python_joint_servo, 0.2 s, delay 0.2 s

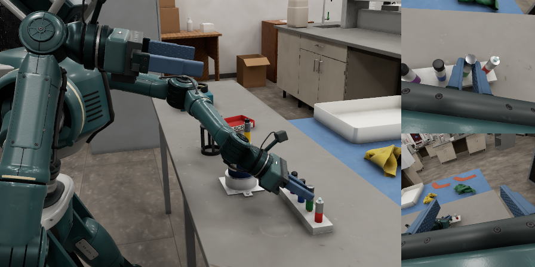R joints 14 66 55 140 -103 90 31, 347 -381 449, 98 4 -20, 3 -100 -3, 110. L joints 77 -8 -102 61 -156 56 85, 628 -139 69, 82 -19 -55, -23 -97 0, 16. Torso joints 407. Base. Camera 316 -991 553, 6 94 -34, 100 -8 -4
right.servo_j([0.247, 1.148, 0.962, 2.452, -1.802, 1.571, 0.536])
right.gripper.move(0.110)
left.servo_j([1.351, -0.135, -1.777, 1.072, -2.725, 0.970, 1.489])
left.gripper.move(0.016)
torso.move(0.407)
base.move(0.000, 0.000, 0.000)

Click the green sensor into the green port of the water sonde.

left.servo_j([1.448, -0.053, -1.717, 1.273, -2.652, 1.069, 1.440])
left.gripper.move(0.000)
